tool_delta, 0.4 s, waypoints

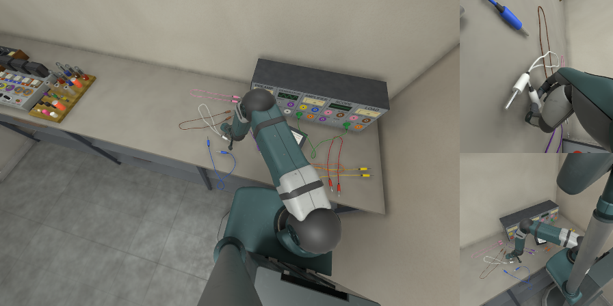R 1 928 565, 28 90 33, -77 1 64, 5, tips 18 32 106, 18 60 108, 7 44 68. Base. Camera 1778, 0 91 41, 100 0 0

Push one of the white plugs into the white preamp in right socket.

R499501500492484488499t499500499i500498499m500500503 B500500500
